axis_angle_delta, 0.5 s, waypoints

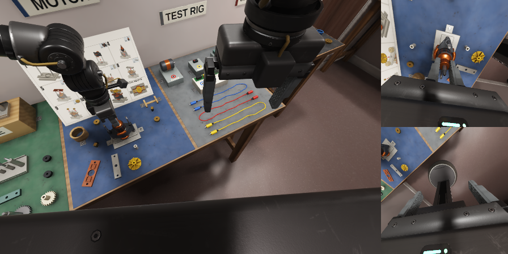R 299 -107 404, 0 0 -100, 0 -100 0, 110. L 476 253 122, 0 0 -100, -91 -40 0, 21. Base. Camera 120 -4 622, 52 -4 -85, -7 -100 0

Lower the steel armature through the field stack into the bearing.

right position: -0.1 0.0 0.0
left position: 0.0 -0.1 -2.6; rotation: -0.25 -0.94 0.24 0.1; gripper: 1.3
base: 0.0 0.0 0.0
